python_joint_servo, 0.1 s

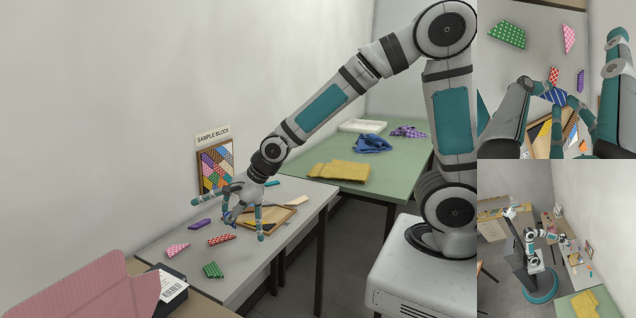R joints -17 4 130 1 13 76, 557 152 101, 52 16 -84, 47 -87 12, 34, tips 0 -24 146, 106 -34 135, 15 20 146, -15 21 146, -104 -33 137. Torso joints 412. Base. Camera 48 778 542, 57 -76 -32, -81 -59 -4
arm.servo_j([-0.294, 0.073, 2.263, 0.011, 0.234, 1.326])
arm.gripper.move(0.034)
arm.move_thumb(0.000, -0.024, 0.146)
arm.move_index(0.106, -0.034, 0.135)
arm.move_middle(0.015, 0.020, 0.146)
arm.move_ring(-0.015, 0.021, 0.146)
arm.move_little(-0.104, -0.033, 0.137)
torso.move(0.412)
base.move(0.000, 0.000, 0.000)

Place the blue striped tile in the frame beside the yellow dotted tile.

arm.servo_j([-0.227, 0.027, 2.331, -0.011, 0.196, 0.951])
arm.gripper.move(0.019)
arm.move_thumb(0.000, -0.022, 0.145)
arm.move_index(0.105, -0.034, 0.136)
arm.move_middle(0.014, 0.019, 0.146)
arm.move_ring(-0.014, 0.019, 0.146)
arm.move_little(-0.108, -0.035, 0.133)
